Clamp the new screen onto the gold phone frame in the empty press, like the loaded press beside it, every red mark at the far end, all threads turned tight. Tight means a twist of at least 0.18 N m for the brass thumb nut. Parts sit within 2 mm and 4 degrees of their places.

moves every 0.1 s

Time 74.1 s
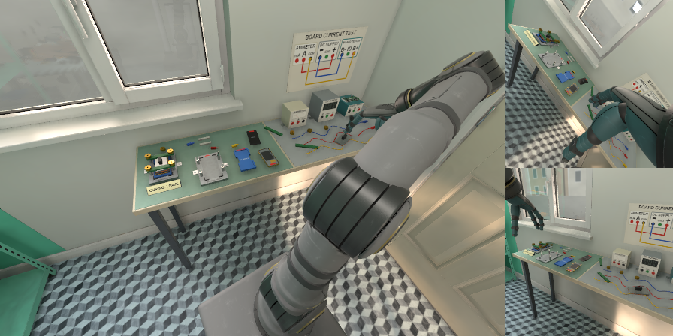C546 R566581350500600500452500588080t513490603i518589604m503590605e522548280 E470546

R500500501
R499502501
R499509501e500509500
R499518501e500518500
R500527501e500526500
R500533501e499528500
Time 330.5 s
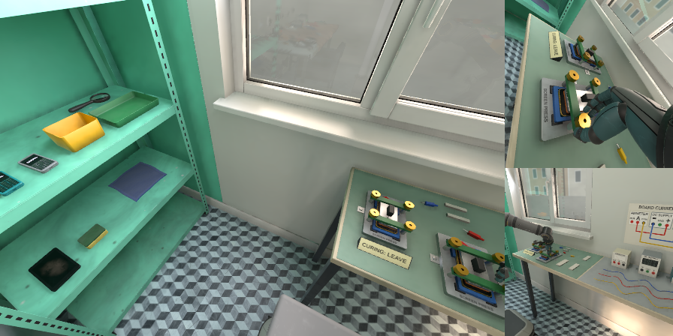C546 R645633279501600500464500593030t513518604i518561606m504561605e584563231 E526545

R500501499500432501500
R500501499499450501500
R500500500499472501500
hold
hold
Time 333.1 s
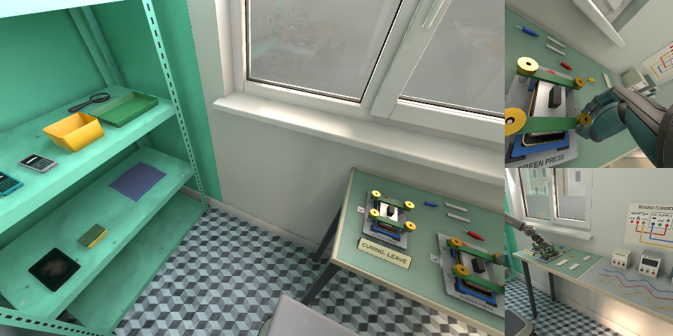C546 R645633279499600501594500534018t513524604i518554606m503554605e557549241 E526545

R499500501499539500500e493500520
R500500501499541500500
R500500500498545500500
R500500500498556500500i499483494m501493498
R500500500497566500500
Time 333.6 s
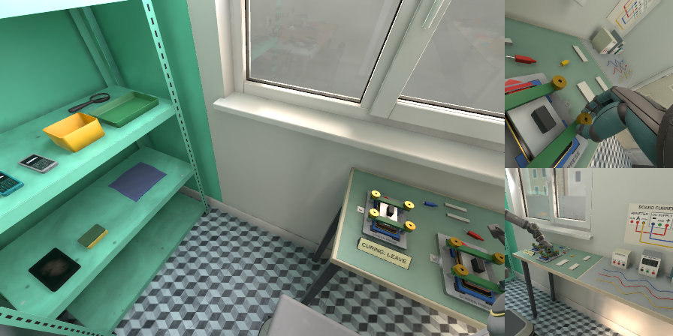C546 R645634279499600502595502469018t513524604i518555606m503554605e557550249 E526545

R500500500497573500500
R500500501498575500500
R499500501498575500500
R499500501499575500500
R499500501499575501500
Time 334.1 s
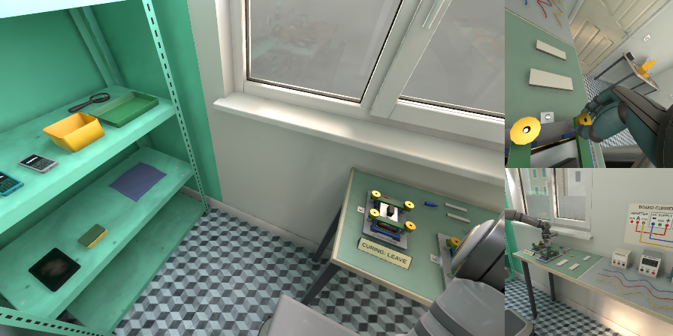C546 R645633278501600501518501402018t513523604i518554606m503553605e569562267 E526545

R499500501499563501500
R499500502499541501500
hold
hold
hold
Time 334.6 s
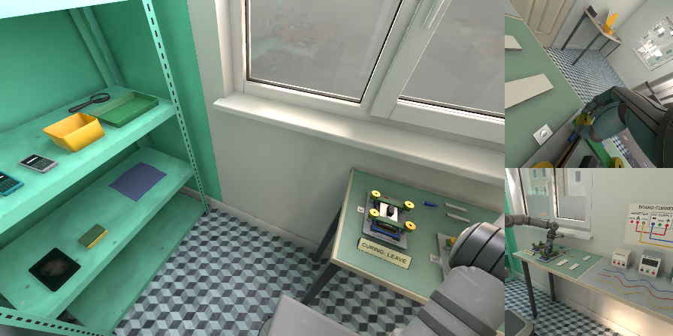C546 R645634278500600500471500404018t513523604i518554606m503553605e579573273 E526545

hold
R499500501501496500500t501509498i499491498m500497499
R499500501501491500500t500501500i500499500m500499500
R499500502500480500500t500499500i500501500m500501500
R500500502500468500500t500499500i500501500m500502500
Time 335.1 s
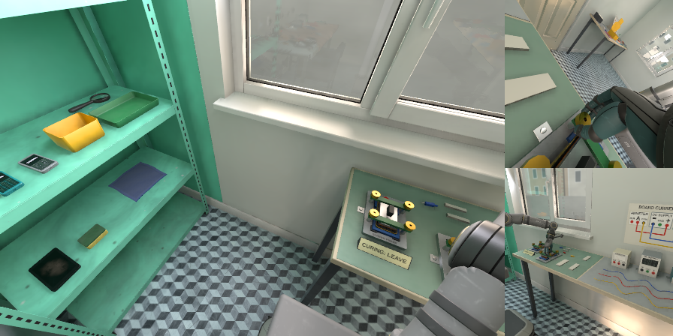C546 R645634278500600500482500402021t514521604i519556607m503554605e578571272 E526545

R500500501500452500500t499498500i500501500m500503500
R500499500500440500500t499497500i500501499m500503500
R500499500500432500500t499495500i500506499m500506500
R499499501500429500500t500497500i499506499m500505500
R499500501500428500500t500499500i499504499m500503500
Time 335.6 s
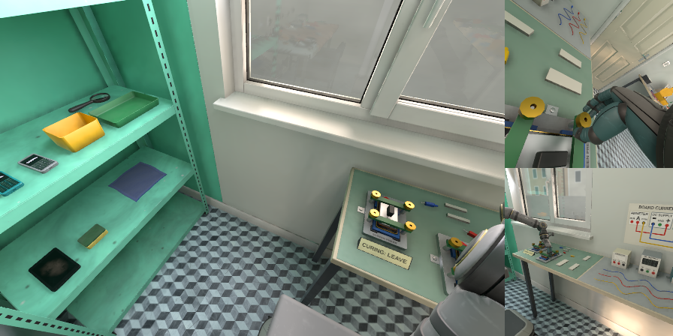C546 R645633278499600500564501423031t513517604i518562606m503561605e564558263 E526545

R499500501500429499500i499500500
R499500501500431499500
R499500501501434500500i500499500
R500500501500442500500
R501499500500451499500e499496475
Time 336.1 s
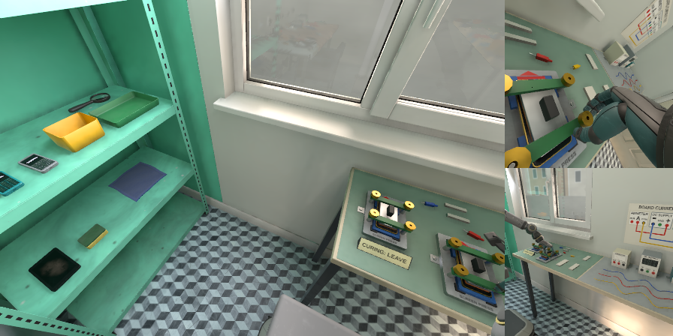C546 R644634279499600500600501506031t513518604i518561605m503561605e556550247 E526545

R502498500500458498500
R502498499500460499500
R502499500501460500500e512502483
R502499500501457500500
R502499501501455499500
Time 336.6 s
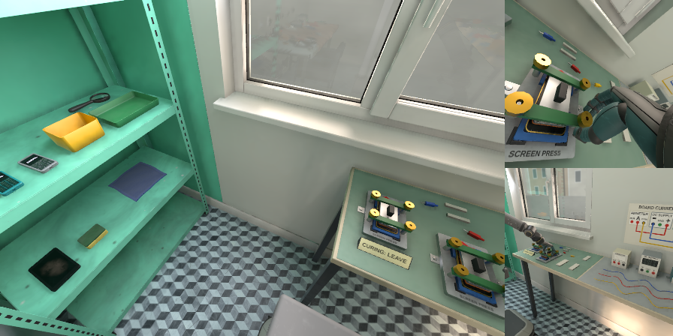C546 R644634278499600499580501560031t513518604i518561605m503561605e559550240 E526545

R501498501501447499500e530509480
R501499502501439500500
R501499500501433500500
R501499500501430500500
R500500499501429500500
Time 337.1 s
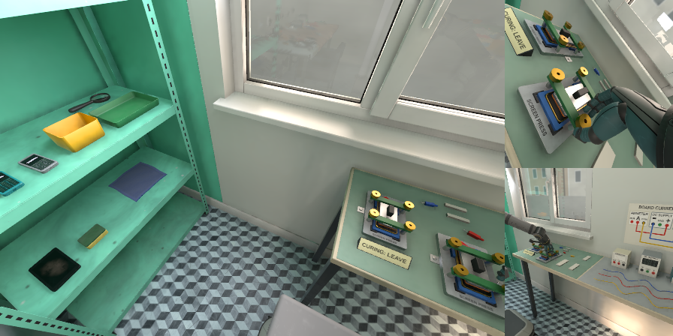C546 R645633279500600500504500600031t513518604i518561605m503561605e575556232 E526545

R500500499500429500500
R500501499500429500500
R500501499500432500500
R500501499500450501500
hold
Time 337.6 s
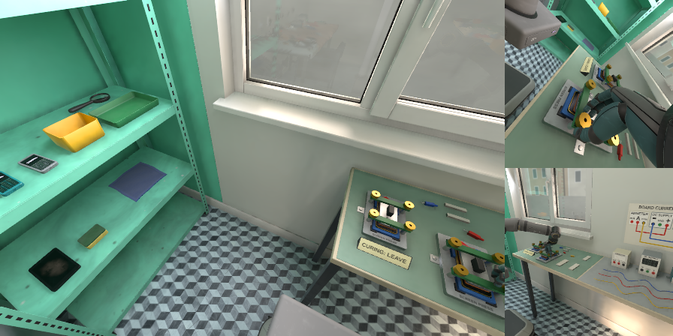C546 R645634278500600501424500564031t513518604i518561605m503561605e594573235 E526545

R500499500499490500500
hold
hold
hold
R500500500500501500500t500505500i500495500m500495500
hold
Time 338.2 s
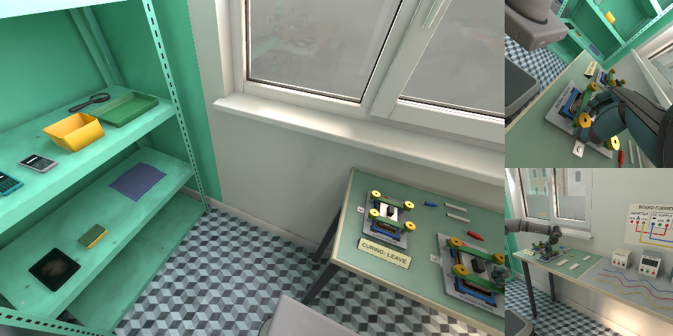C546 R645634278500600500421500561029t513518604i518560605m503560605e596575237 E526545

R500500500500502500500i500495500m500495500
R500500501500504500500t499500500i500495500m500495500
R500500501500510500500i500495500m500495500
R500500501500518500500i500499500m500495500
R500500500500531500500t500504499i500497499m500499499
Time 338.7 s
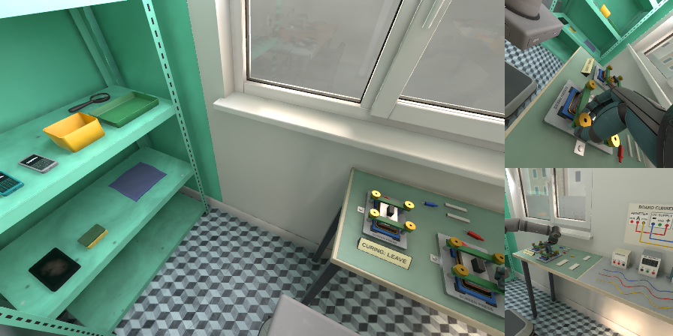C546 R645634279500600500427500568021t512520605i518554606m503553606e594573235 E526545

R500500500500544500500t501512497i500494498m500498498
R500499500500557500500t502518495i499489496m500496497
R500499501500567500500t503518495i499488496m500495498
R500499501501572500500
R500499501501574500500t503518495
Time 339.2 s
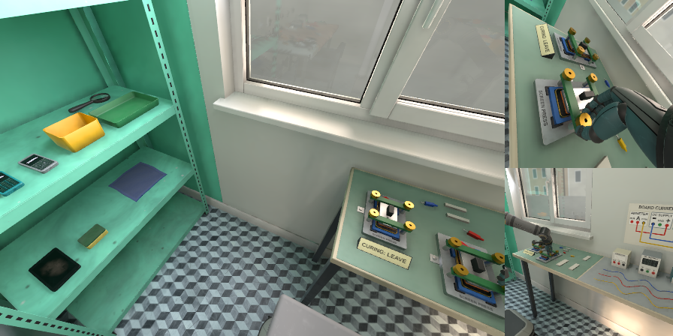C546 R645634279500600499497501600018t512522604i518553605m503553605e579559232 E526545

R500499500500575500500
R500500500500573500500
R500500500500563500500
R500499500500552499500
R500499501500543499500t504516495m501494498
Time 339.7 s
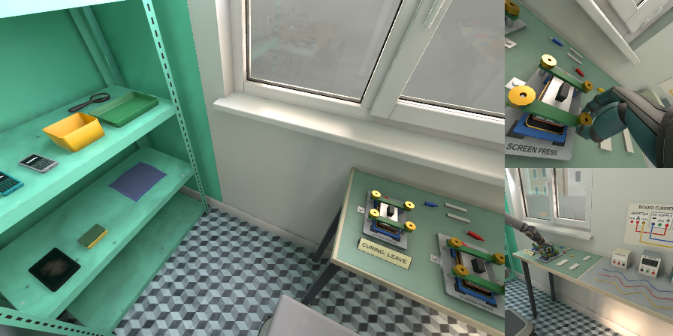C546 R645634278499600500581501559018t512524604i518555605m503554605e560550239 E526545

R499500501500539499500e485498517
R499500501500538500500
R499500502500539500500e492501520
R500500501499541500500
R500499501498546500500t503514496i499486496m501492497
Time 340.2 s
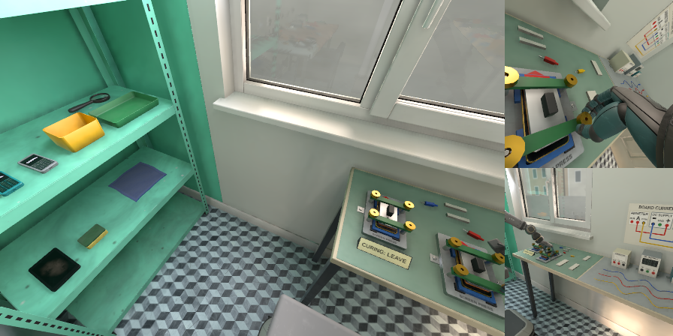C546 R645634279499600502600501506018t512524604i518555605m503555605e556550246 E526545

R501499501498556500500
R501499501498566500500
R501499501498572499500
R500499501497575499500
R499499501497575500500
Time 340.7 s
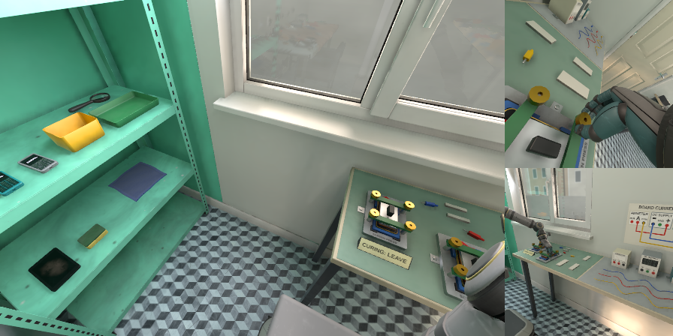C546 R645634278500600502566501425018t513523604i518554606m504553605e562555260 E526545

R499500501498575501500
R499500501499575501500t502517495m500495498
R499500502499563501500
R499500502499541501500
hold
